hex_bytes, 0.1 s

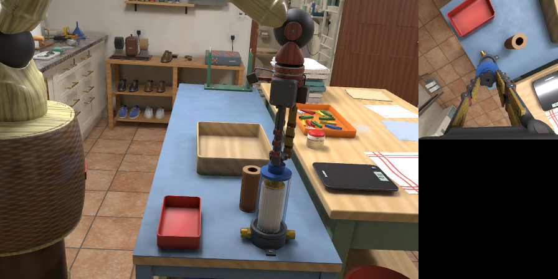R 183 352 817, 1 100 -1, 43 0 90, 40. Base. Camera 597, 2 37 93, 100 -5 0

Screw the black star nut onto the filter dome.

7FB7FD8007FC803A88C50800800800
